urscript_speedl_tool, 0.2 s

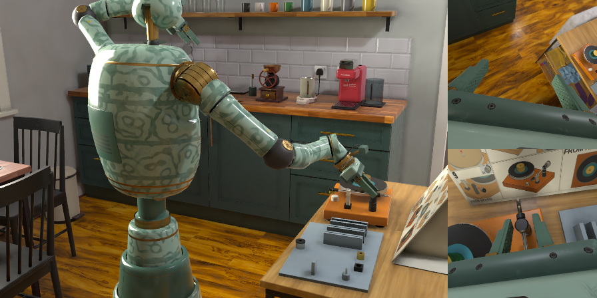R 492 611 1587, 67 70 -25, -35 1 -94, 34. L -136 142 2144, 62 73 28, 41 0 -91, 110. Base. Camera 724, 0 28 96, 100 1 0

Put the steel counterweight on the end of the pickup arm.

speedl(in_tool([0.011, 0.057, -0.109, 0.00, 0.00, 0.00]), a=5) # right
rq_move(176) # right
speedl(in_tool([0.000, 0.000, 0.000, 0.00, 0.00, 0.00]), a=5) # left
rq_move(0) # left
set_base([0.000, 0.000, 0.00])
